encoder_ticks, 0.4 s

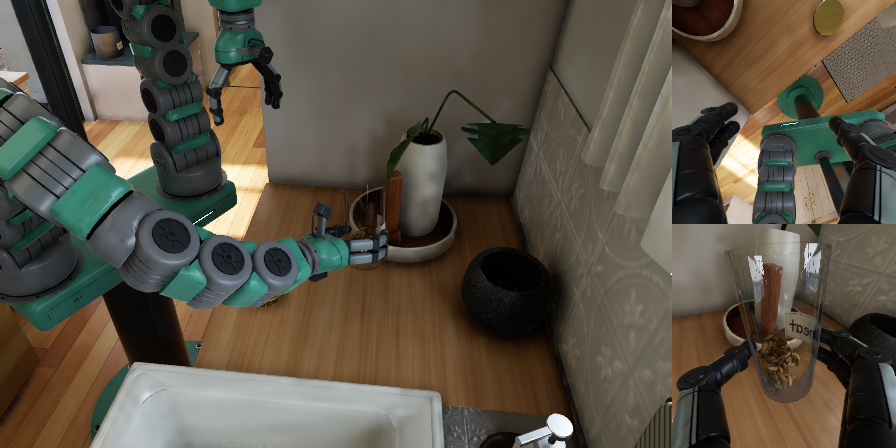R joints -16 12 17 23 56 20 -47, 651 111 1035, 10 95 -28, 98 -5 19, 62, tips 0 -39 145, 12 40 146, -12 40 146. L joints -9 -3 -3 22 6 33 87, 370 133 1192, 0 0 -100, -22 -98 0, 100, tips 0 59 145, 12 -58 147, -12 -58 147. Camera 1010 -478 1600, -45 64 -62, 81 58 1
1863,2188,2245,2310,2685,2281,1511,62,0,-39,145,12,40,146,-12,40,146,1945,2014,2013,2303,2119,2425,3034,100,0,59,145,12,-58,147,-12,-58,147

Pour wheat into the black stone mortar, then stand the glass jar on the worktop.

1875,2174,2273,2356,2658,2275,1468,47,0,-3,133,12,10,139,-12,8,139,1944,2014,2013,2304,2119,2424,3034,101,0,60,145,12,-58,147,-12,-58,147
